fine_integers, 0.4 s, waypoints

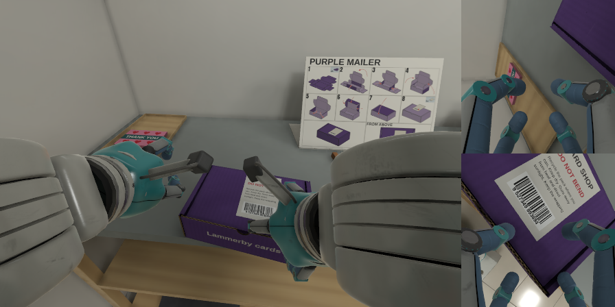R 333 -74 889, 54 2 -84, 4 -100 0, 64, tips 0 -39 123, 39 0 123, 0 39 123, -38 0 123. L 379 134 958, 84 7 -54, -22 -87 -44, 38, tips 0 26 123, 25 0 123, 0 -25 123, -26 0 123. Base. Head 3 35. Camera 164 5 1146, 82 4 -58, 5 -100 0
33260,-7409,88946,-30048,-599,-8762,6415,0,-3864,12321,3889,0,12331,0,3891,12335,-3845,0,12312,37891,13438,95768,-24552,5954,-13058,3777,0,2593,12319,2543,0,12319,0,-2524,12340,-2558,0,12305,0,0,0,541,6129

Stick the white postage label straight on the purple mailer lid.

36164,-8269,88880,-29958,-776,-8829,6384,0,-3839,12317,3856,0,12328,0,3959,12317,-3882,0,12304,37910,13440,95750,-24552,5954,-13055,3783,0,2636,12340,2563,0,12320,0,-2541,12340,-2504,0,12249,-9,-3,3,552,6138
